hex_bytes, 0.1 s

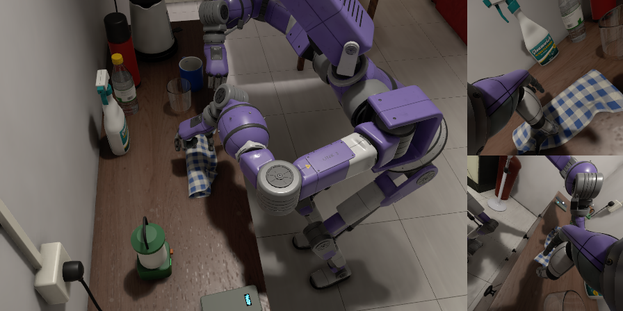R -40 872 1016, -7 100 0, 12 0 -99, 17, tips 15 24 124, 15 70 125, 6 44 74, -10 40 66. L -110 931 824, -1 100 -2, 100 1 3, 54, tips 15 0 124, 15 -94 125, 6 -43 74, -10 -40 66. Base. Camera 985, 0 76 65, 100 0 0

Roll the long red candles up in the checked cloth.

7FF7FC800800800800D2A8008008008008008008008008008008008008137EC8067F380F7AD6F6800800800800800800800800800800800800800800800
